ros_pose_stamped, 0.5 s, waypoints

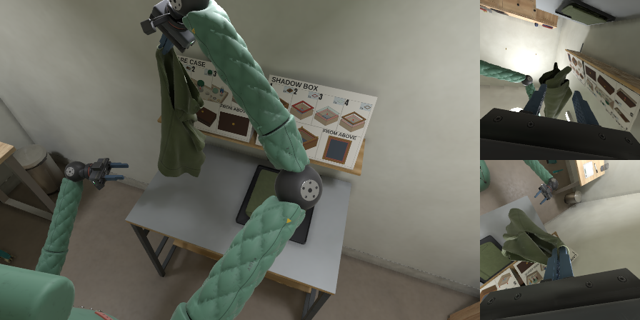R 742 -4 1666, 21 55 -81, 17 79 59, 2. L 668 266 1101, 24 -96 10, 97 25 0, 50. Base. Camera 86 -432 2101, 61 20 -77, 31 -95 1
right_pose: {position: {x: 0.7419, y: -0.0037, z: 1.6656}, orientation: {x: 0.117, y: 0.943, z: 0.302, w: 0.075}}
right_gripper: {position: 0.0020}
left_pose: {position: {x: 0.6676, y: 0.2656, z: 1.1013}, orientation: {x: 0.411, y: 0.528, z: -0.456, w: 0.587}}
left_gripper: {position: 0.0505}
base: {forward: 0.0000, left: 0.0000, turn_left: 0.000}

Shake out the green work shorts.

right_pose: {position: {x: 0.7420, y: -0.0027, z: 1.6747}, orientation: {x: 0.280, y: 0.909, z: 0.310, w: 0.020}}
right_gripper: {position: 0.0000}
left_pose: {position: {x: 0.6676, y: 0.2657, z: 1.1013}, orientation: {x: 0.412, y: 0.528, z: -0.455, w: 0.587}}
base: {forward: -0.0002, left: 0.0001, turn_left: 0.000}
